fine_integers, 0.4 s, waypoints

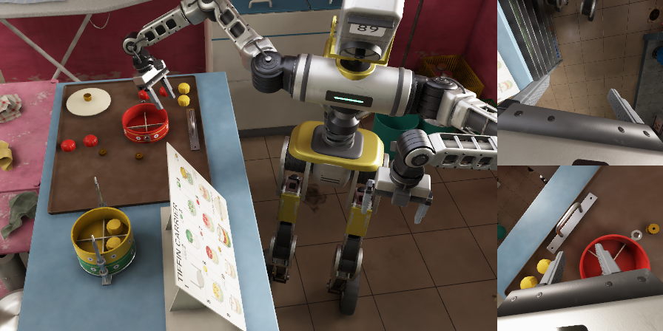R -58 -576 101, 15 46 -87, 95 -31 0, 56. L 379 137 265, 0 0 -100, 0 100 0, 110. Base. Camera 1173 -47 1189, -67 -13 -73, -22 98 3
-5773,-57571,10149,-22496,-16422,-5882,5621,37931,13720,26524,-27,31408,-8,11000,0,0,0

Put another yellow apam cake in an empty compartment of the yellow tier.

-5740,-57595,10178,-22506,-16400,-5852,5621,37916,13743,26494,-31,31408,-22,11000,0,0,-510
